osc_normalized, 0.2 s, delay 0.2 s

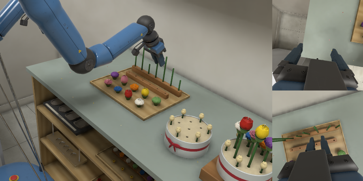R 683 -235 156, 50 -5 -87, -10 -100 0, 22. L 400 238 194, 41 3 -91, -2 -100 -4, 94. Base. Camera -297 -1005 739, 63 58 -52, 71 -70 8

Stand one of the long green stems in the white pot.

[0.089, -0.010, -0.071, 0.000, 0.000, 0.000, 0.53, 0.000, 0.000, 0.000, 0.000, 0.000, 0.000, -1.00, 0.000, 0.000, 0.000]
